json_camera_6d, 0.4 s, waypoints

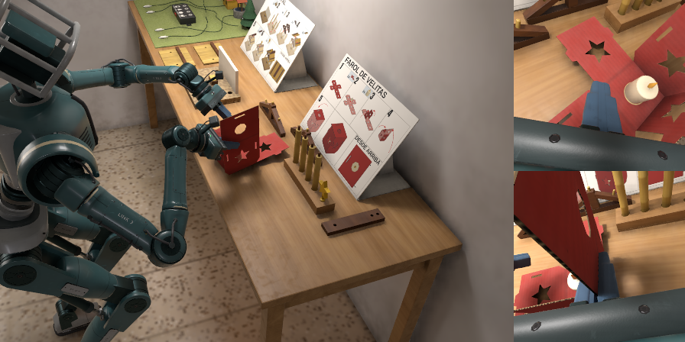R -68 -80 1489, 72 4 69, 50 65 -57, 1. L -83 -166 1642, 70 69 18, -38 57 -73, 0. Base. Camera 1025, 3 -77 -64
{"right": {"position": [-0.068, -0.080, 1.489], "rotation": [0.472, -0.758, -0.451, 0.504, 0.652, -0.567], "gripper": 0.001}, "left": {"position": [-0.083, -0.166, 1.642], "rotation": [0.609, -0.440, -0.660, -0.380, 0.569, -0.730], "gripper": 0.000}, "base": [0.000, 0.000, 0.000]}

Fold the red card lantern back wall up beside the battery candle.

{"right": {"position": [-0.072, -0.080, 1.487], "rotation": [0.439, -0.763, -0.474, 0.509, 0.646, -0.568], "gripper": 0.000}, "left": {"position": [-0.005, -0.170, 1.687], "rotation": [0.652, -0.453, -0.608, -0.289, 0.593, -0.752], "gripper": 0.000}, "base": [0.000, 0.000, 0.000]}
